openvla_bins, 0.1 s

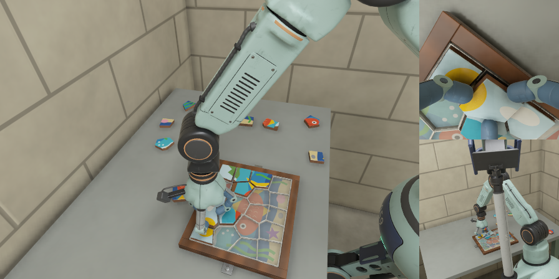R -5 187 640, 5 77 64, 21 -63 75, 39, tips 0 -26 132, 24 14 133, -25 15 134. Base. Camera 580, -5 -77 -64

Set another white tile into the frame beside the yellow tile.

128 129 128 128 128 128 44 128 128 128 128 128 128 128 128 128 128 128 128
